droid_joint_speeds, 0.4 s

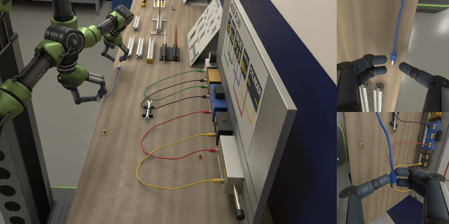R joints -64 -32 144 -1 -112 50, 245 -50 199, 64 15 -75, 73 17 66, 7, tips 0 -12 128, 12 12 130, -12 13 130. L joints 58 -6 103 -28 -112 -65, 227 513 49, 16 0 -99, -99 -1 -16, 22, tips 0 20 130, 12 -19 131, -12 -18 131. Torso joints 733. Base. Camera 447 -996 826, 3 81 -58, 100 1 5

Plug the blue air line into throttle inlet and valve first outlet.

[0.00, 0.00, 0.00, 0.00, 0.00, 0.00, 1.00, 0.000, 0.000, 0.000, 0.000, 0.000, 0.000, 0.000, 0.000, 0.000, -0.11, 0.09, -0.24, -0.13, 0.00, 0.09, 0.81, 0.000, 0.000, 0.000, 0.000, 0.000, 0.000, 0.000, -0.005, 0.000, 0.000, 0.000, 0.000, 0.000]
